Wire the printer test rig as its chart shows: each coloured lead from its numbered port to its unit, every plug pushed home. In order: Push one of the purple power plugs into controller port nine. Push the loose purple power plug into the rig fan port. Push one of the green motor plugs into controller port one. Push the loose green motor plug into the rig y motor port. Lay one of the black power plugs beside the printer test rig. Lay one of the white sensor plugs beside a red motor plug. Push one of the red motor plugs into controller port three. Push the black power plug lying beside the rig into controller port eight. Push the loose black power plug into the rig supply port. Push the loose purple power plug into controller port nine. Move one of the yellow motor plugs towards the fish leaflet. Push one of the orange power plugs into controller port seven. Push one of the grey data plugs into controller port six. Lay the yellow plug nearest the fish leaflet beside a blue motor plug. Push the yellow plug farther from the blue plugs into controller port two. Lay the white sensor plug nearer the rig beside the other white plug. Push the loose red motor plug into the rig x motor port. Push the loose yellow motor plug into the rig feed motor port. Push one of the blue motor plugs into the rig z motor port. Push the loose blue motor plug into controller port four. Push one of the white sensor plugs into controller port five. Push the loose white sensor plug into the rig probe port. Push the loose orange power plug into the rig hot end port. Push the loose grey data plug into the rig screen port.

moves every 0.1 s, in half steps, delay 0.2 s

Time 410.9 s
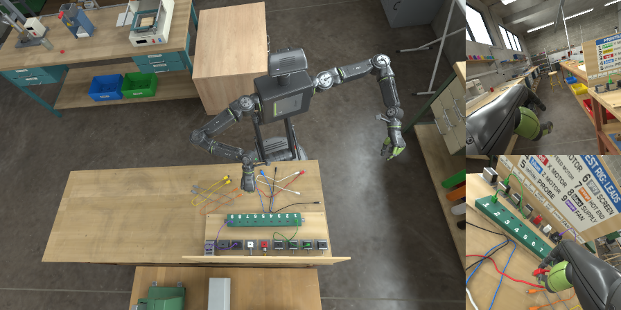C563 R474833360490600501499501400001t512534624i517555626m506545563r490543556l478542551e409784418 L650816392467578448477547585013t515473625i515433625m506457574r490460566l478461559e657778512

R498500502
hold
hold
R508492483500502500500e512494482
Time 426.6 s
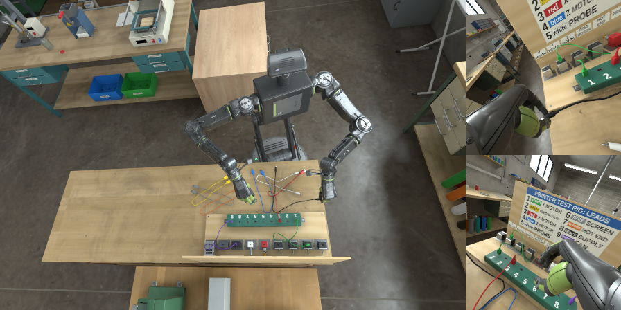C563 R479820344538590478517470406024t515527625i523566625m506567625r490540566l479539559e402782431 L568846348484598490481507598000t514465624i516445624m507455563r490457556l478458551e625804433

R562512509524516523500 L474468527483476521500e502516509
R561516511526516524500 L457498538481476521500
R561514511526514524500 L446510544479478520500
R562514509526514522500 L443508547480478518500
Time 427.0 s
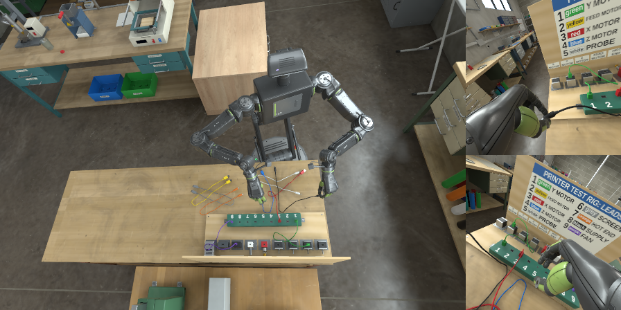C563 R492823346520597490508488401024t515527625i523566625m506567625r490540566l479539559e413784413 L565834350472592475462513592000t514465624i516445624m507455563r490457556l478458551e628805435

R562514509528514522500 L443508547478478518500
R563514509528512522500 L444510545476478517500e458554506
R563514509528510520500 L448520544474478515500t503487496i502512496e451554508
R562516509531510519500 L451532541475478513500e448558514
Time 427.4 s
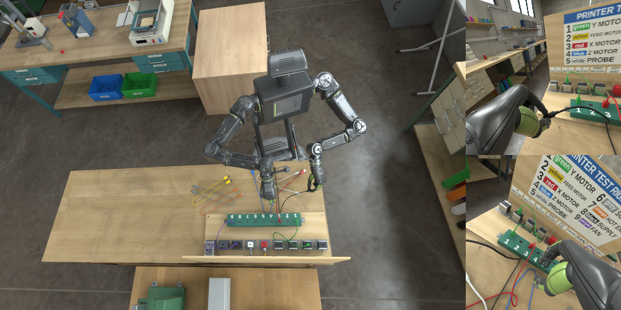C563 R504827348504600509497509400024t515527625i523566625m506567625r490540566l479539559e431785397 L553835359465582455445520581000t514465624i516445624m507455563r490457556l478458551e622817437

R562516507531508519500 L458546534473478513500e446562522
R562516507531506517500 L468554528473478511500e450558524
R562516509532506515500 L475552523476482509500e458548524
R560518508532506515500 L482542517482488507500e467534520
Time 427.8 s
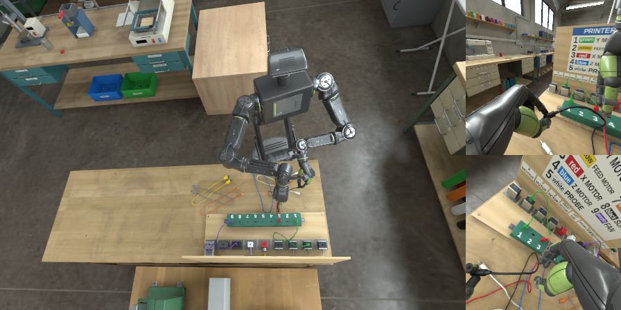C563 R519831351490593534486533407024t515527625i523566625m506567625r490540566l479539559e458784386 L541843367467566433428528564000t515465624i516445625m507455563r490457556l478458551e609832441

R559520510532504513500 L492524511489494502500e481518510
R556524514534504511500e608500502 L497508505
R543532521534502511500e596502508
R529536528531502508500e573510511
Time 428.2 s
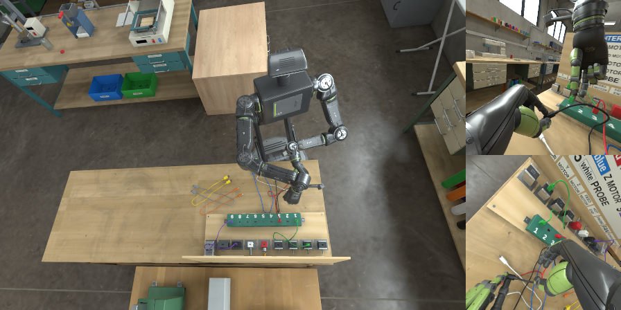C563 R531835353483580557479553418024t515527625i523566625m506567625r490540566l479539559e481784384 L538850369470557423422533554000t515465624i516445625m507455563r490457556l478458551e605837444

R514536530520502504500
R504526527
R500512518
hold
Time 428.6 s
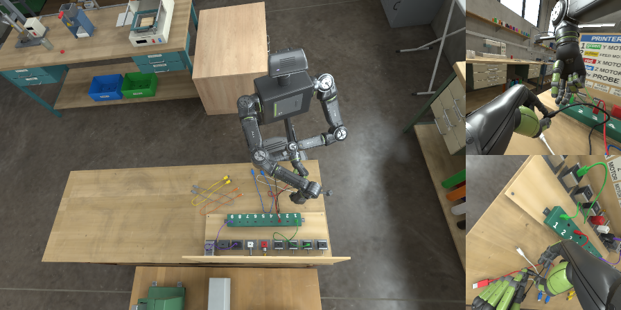C563 R537841358480567571474566430024t515527625i523566625m506567625r490540566l479539559e490786386 L538851369470557423423532554000t515465624i516445625m507455563r490457556l478458551e604837444

hold
hold
hold
hold
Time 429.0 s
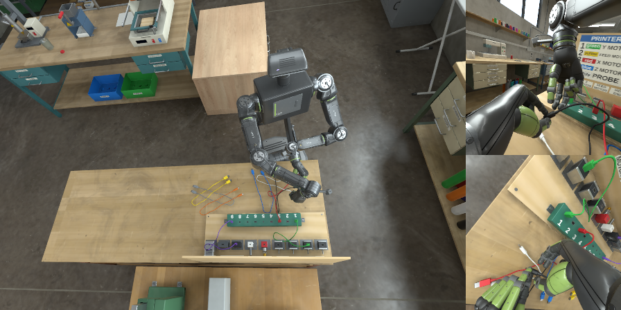C563 R537843360480567571474566430024t515527625i523566625m506567625r490540566l479539559e489788386 L538850369470557423423533554000t515465624i516445625m507455563r490457556l478458551e605837444

R496500501
hold
hold
hold
R500504510496502501500
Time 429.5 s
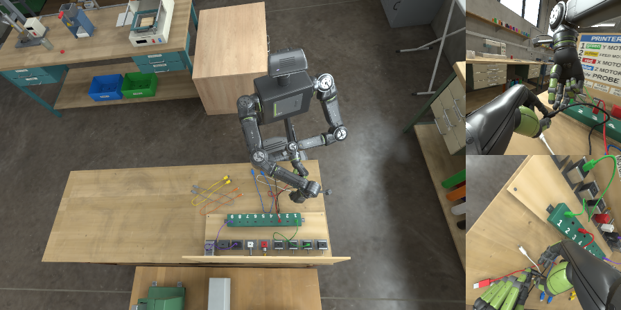C563 R537843360480567571474566430024t515527625i523566625m506567625r490540566l479539559e489788386 L538850369470557424423533554000t515465624i516445625m507455563r490457556l478458551e605837444

R501510516491504504500
R500512518491504506500
R501512516493504505500
R501512515495504503500
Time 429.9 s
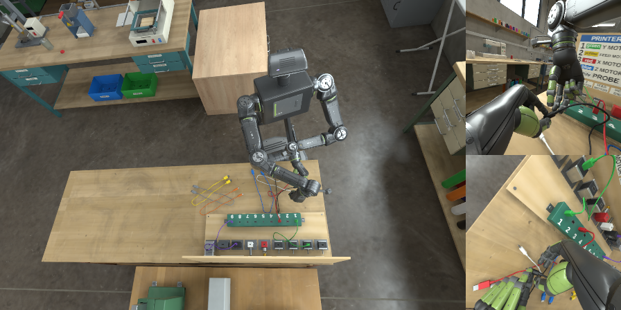C563 R537845361480569569472564428024t515527625i523566625m506567625r490540566l479539559e487789386 L538850369470557424423533554000t515465624i516445625m507455563r490457556l478458551e605837444

R500510512
R500506508
hold
hold
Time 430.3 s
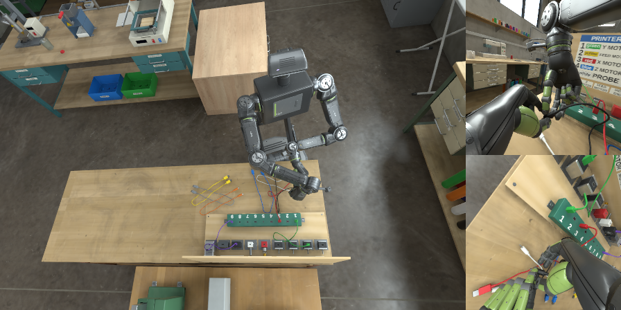C563 R537848364480571567469560426024t515527625i523566625m506567625r490540566l479539559e486790386 L538850369470557424423533554000t515465624i516445625m507455563r490457556l478458551e605837444

hold
R500496502t500506500i500496500m500495500
R502494502
Ri500496500m500495500
R500496502t500505500i500495500m500495500
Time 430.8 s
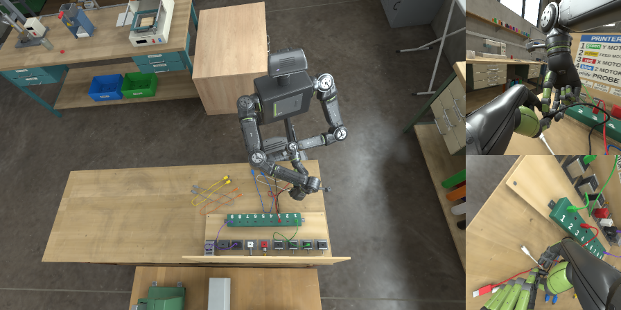C563 R537848364480571567469560427017t515531625i523564625m506563625r490540566l479539559e486790386 L538850369470557424423533554000t515465624i516445625m507455563r490457556l478458551e605837444

Rt500505500m500495500
Rt500506500i500495500m500495500
Rt500506500i500495500m500499500
Rt500502499i500495500
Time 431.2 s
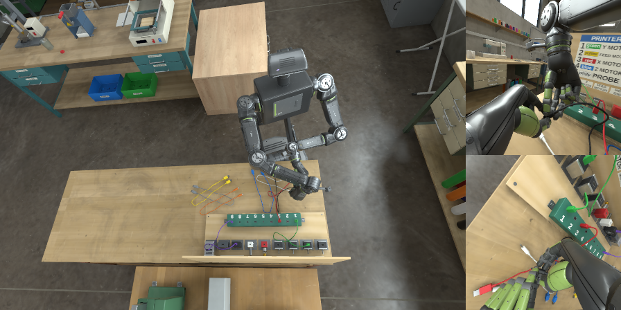C563 R537848364480571567469560427009t515535625i523558625m506558626r490540566l479539559e486790386 L538850369470557424423533554000t515465624i516445625m507455563r490457556l478458551e605837444

Ri500494500m500500499
Rt501508498i500498499m500496498
Rt501513497i499497498m500494498r500500498l500500499
Rt502517495i499495497m500492497r500500497l500500497
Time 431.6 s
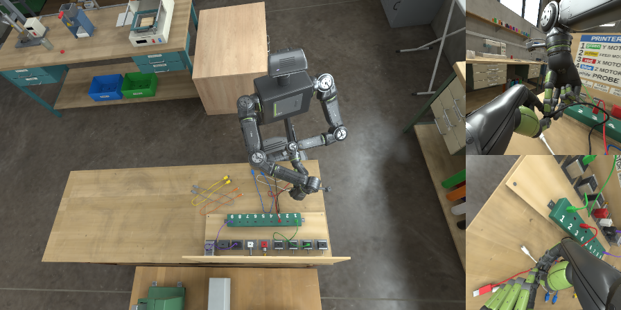C563 R537848364480571567469560427008t515535625i524556626m506559626r490540566l479539559e486790386 L538850369470557424423533554000t515465624i516445625m507455563r490457556l478458551e605837444

Rr500500497l501500497
Rt501511497i499495499m499494498l501500499 Lt501488496i502513494
Rt500503499i499499499m499498499r500500501l500500501
Rt500498500i500501500m500501500r500500502
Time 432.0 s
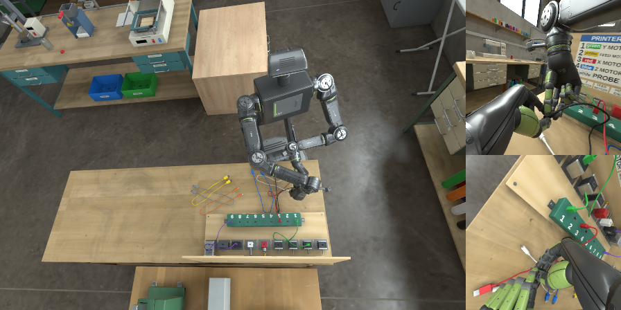C563 R537848364480571567469560427005t515537625i524556625m507559626r490540563l479539557e486790386 L538851369470557424423533554000t515465624i516445625m507455563r490457556l478458551e605837444

Rt500497500i500504500m500503500l500500502
Rt500495500i500506500m500505500l500500501
Rt500492499i500508500m500507499r500500501l500500501
Ri500505500m500503499
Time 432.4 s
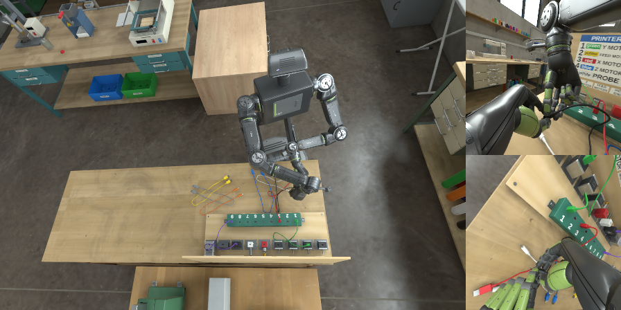C563 R537848364480571567469560427011t515534625i524559626m507561626r490540565l479539558e486790386 L538850369470557423423533554000t514465624i516445624m507455563r490457556l478458551e605837444

Rt501497499r500500501
Rt500501500
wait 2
R497498504
R495500505
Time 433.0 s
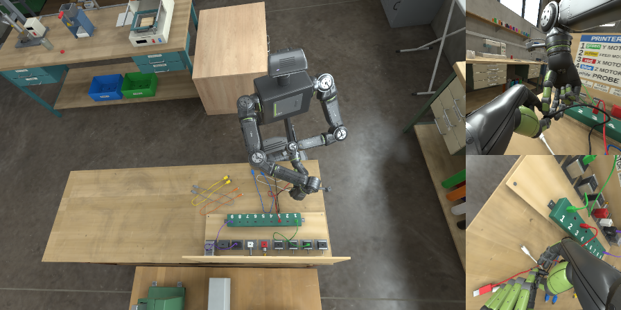C563 R537848364480571567469560427021t515529624i524565626m507565625r490540566l478539559e486790386 L538850369470557424423533554000t514465624i516445624m507455563r490457556l478458551e605837444

hold
R499498504
hold
hold
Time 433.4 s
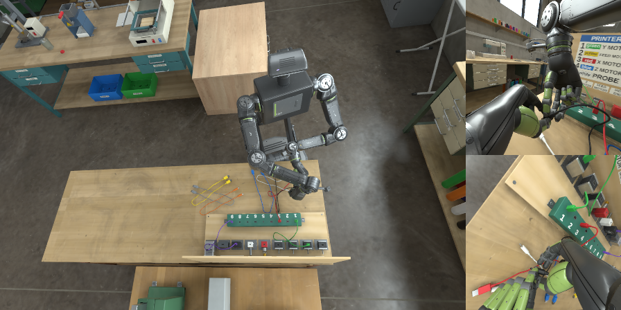C563 R537848365480571567469560427020t515529624i524565626m507565625r490540566l478539559e486790386 L538850369470557424423533554000t514465624i516445624m507455563r490457556l478458551e605837444

Lt503487496i502512496
Rt500505500i500494500m500495500
hold
Rt500505500i500494500m500495500
Rt500505500i500494500m500495500
Rt500505500i500494500m500495500
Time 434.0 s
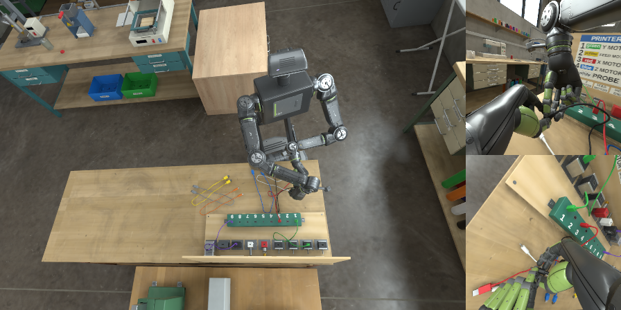C563 R537848365480571567469560427013t515533625i524560626m507561625r490540566l478539559e486790386 L538850369470557424423533554000t515465624i516445625m507455563r490457556l478458551e605837444

Rt500501499i499498499m500499499
Rt501505498i499497498m500498498
Rt501510497i498495498m499497498r500500497l501501498
Rt501512496i499494498m499495498
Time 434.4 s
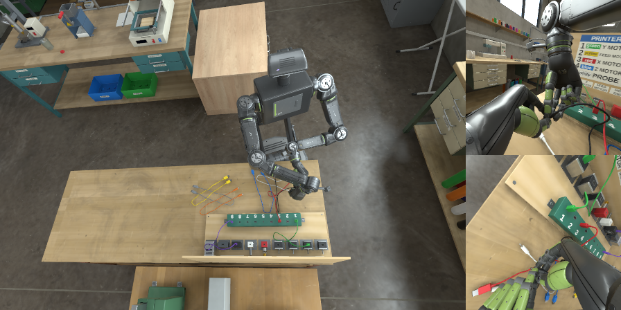C563 R537848365480571567469560427008t515534625i524557626m507558625r490540566l478539559e486790386 L538850369470557424423533554000t515465624i516445625m507455563r490457556l478458551e605837444

Rr500500497l501500497
Ri499493498m500494498r500500497l500500498
Rr500500497l500500498
Rr500500497l500500498
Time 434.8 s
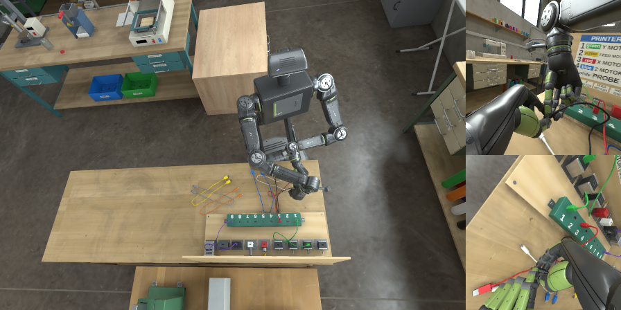C563 R537848365480571567469560427006t515536624i524557626m506558625r490540563l479540557e486790386 L538850369470557424423533554000t515465624i516445625m507455563r490457556l478458551e605837444

hold
Rr500501497l500501498
hold
Rl500501498
hold
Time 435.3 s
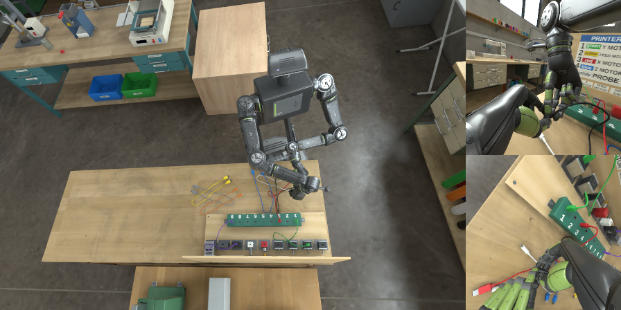C563 R537848365480571567469560427006t515536624i524557626m506558625r490540558l479540553e486790386 L538850369470557424423532554000t515465624i516445625m507455563r490457556l478458551e605837444

Rr499501499l500501498
Rt502512496i498493497 Lt501490497i502510496
Rt502513496i498492497m499494497r500501499 Lt500497499i500503499
Rt502514496r500502499 Lt500501500i500499500
Lt500503500i499497500
Rm500494497 Lt500505500i499495500
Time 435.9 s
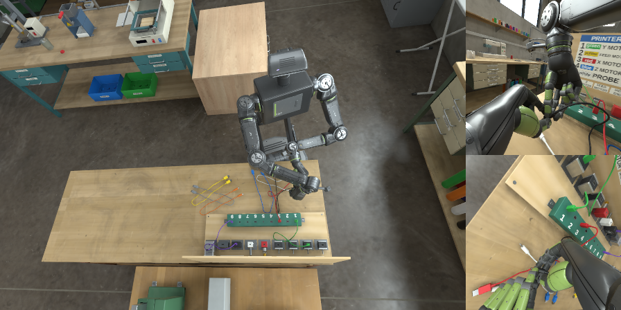C563 R537848365480571567469560427006t515536624i524556626m506558625r490542556l478542551e486790386 L538850369470557424423533554001t515466624i516444625m507455563r490457556l478458551e605837444

Lt500507500i499490500m500502503r500502504l500501502
Li499492500m500501503r500501504l501502505
Lt500502500m500501507r500502507l500501504
Lm499499505
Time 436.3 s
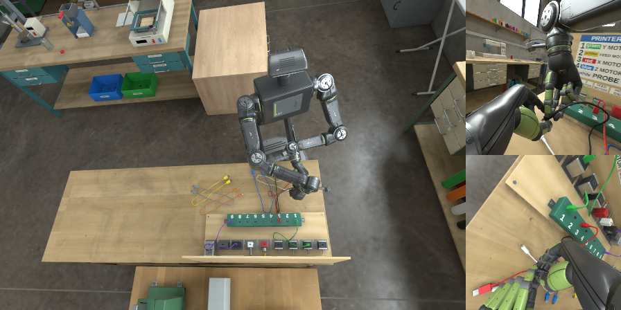C563 R537848365480571567469560427005t515536624i524556626m506558625r490543556l478542551e486790386 L538850369470557424423533554012t515473624i515435625m507456565r490459559l478460553e605837444

Lm499500503r500500503l500500502
L501496504m500500502r500500502
L502492509m500500502r500500502
L507488516m500500502r500500502l501500502
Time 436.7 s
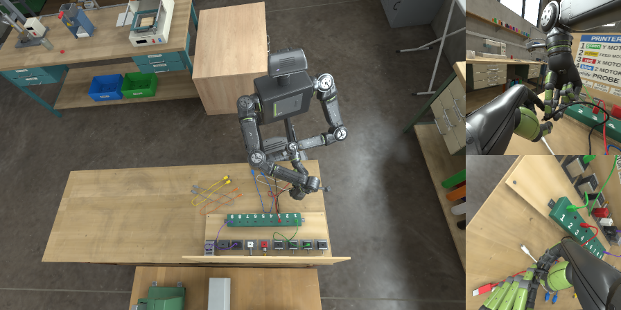C563 R537848365480571567469560427005t515536624i524556626m506558625r490543556l478542551e486790386 L538850369470557424423533554013t515473624i515434625m506456570r490459564l478460557e605837444

L512480529m500500502r500500502
R497494504 L520470539m500500502
R486484499497496504500e493480496 L544462542503504496500m500500502l500501501e554484515
R469470493494492507500e483460492 L570460539506510493500m500500502e585466522
